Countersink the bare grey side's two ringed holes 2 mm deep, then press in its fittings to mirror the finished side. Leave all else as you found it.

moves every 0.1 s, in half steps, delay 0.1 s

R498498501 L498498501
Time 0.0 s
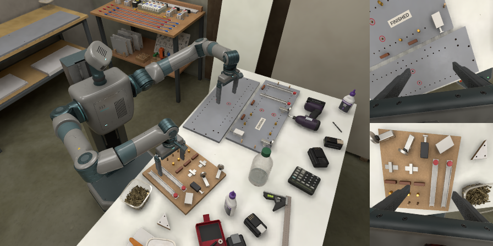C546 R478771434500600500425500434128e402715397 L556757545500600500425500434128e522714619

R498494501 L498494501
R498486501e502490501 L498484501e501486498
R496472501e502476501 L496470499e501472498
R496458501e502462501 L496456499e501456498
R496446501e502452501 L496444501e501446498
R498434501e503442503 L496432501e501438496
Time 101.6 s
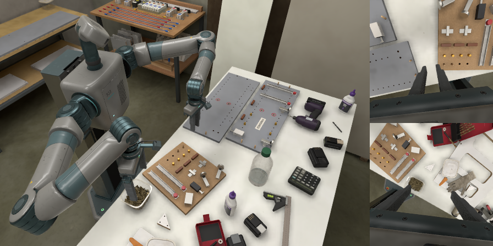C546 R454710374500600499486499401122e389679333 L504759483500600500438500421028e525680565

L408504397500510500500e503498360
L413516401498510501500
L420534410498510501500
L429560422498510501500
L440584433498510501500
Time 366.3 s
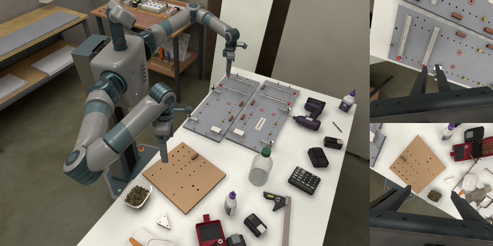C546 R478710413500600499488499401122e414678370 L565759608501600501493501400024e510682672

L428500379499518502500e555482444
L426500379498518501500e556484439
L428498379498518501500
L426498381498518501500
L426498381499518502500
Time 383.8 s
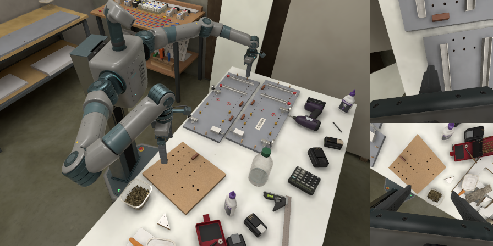C546 R477710412500600500488500401122e414678370 L610789642501600500447500415000e529698651

L504506505500500500505
L503506503
hold
hold
L497500505499500498510
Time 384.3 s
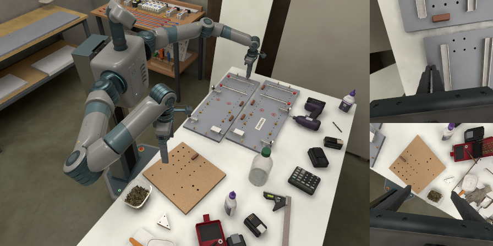C546 R478710413500600499488499401122e414678370 L611789642500600500447500415006e529698651

hold
hold
hold
L498496499
hold
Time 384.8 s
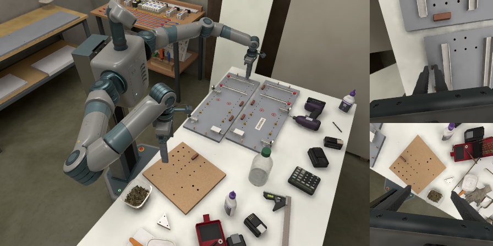C546 R478710413500600499488499401122e413678370 L610790643501600499447500415016e528698652

hold
hold
L496486501502500499500
L494474502
L494474500
hold
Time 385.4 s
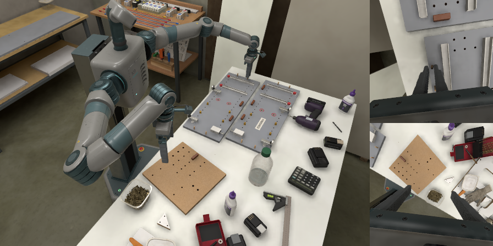C546 R478710413500600499488499401122e413678370 L610788643501600500447501415016e528697653

hold
L498498501
hold
hold
L498498501500500500484
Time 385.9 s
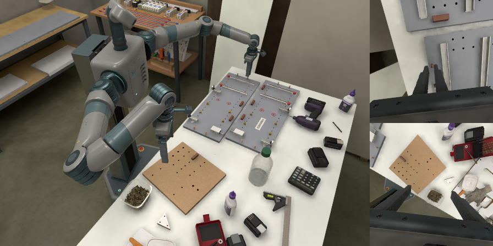C546 R478710413500600499488499401122e413678370 L610786643501600500447501415016e527696653

L498500501
L498504499
L498506499
L498510501
L496514501
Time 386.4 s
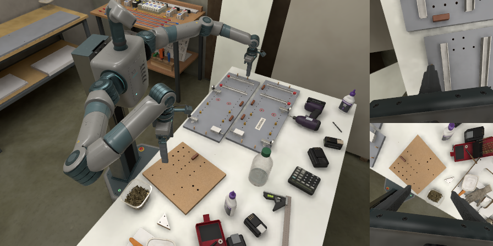C546 R478710413500600499488499401122e413678370 L610787643501600500447501415000e528697653

L496520501
L496524501
L497532503
L495540504
L495546504
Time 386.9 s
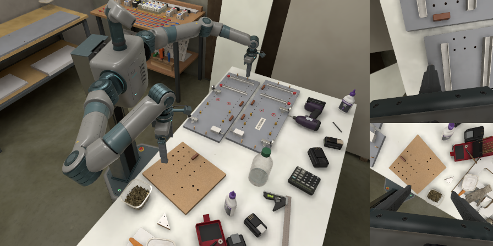C546 R477710412500600500488500401122e414678370 L610789643502600500447501415000e528698653

L495552504
hold
L495554505
hold
hold
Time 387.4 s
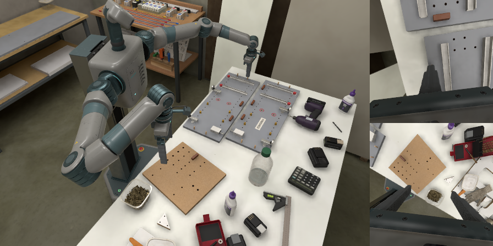C546 R477710412500600500488500401122e414678370 L610789643503600500447501415000e528699652

hold
L495546505
L495536504
L495516504
L494492502e499484504
L491462496501504502500e495468512
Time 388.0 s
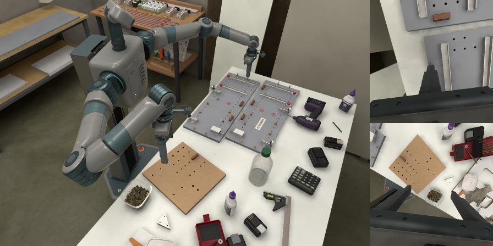C546 R478711412500600500488500401122e414678370 L610789643501600500447501415000e528699652

L487434491500508500500
L485432490
hold
hold
R500500500
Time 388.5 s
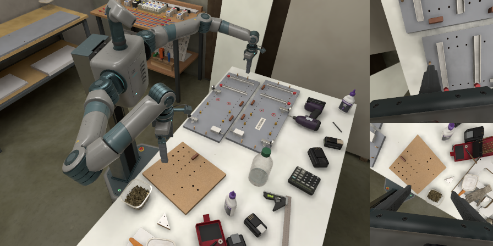C546 R478710413500600499488499401122e413678370 L608779642501600500444501417000e526692656

hold
hold
hold
L487458483500508500528
L478422465500518500500
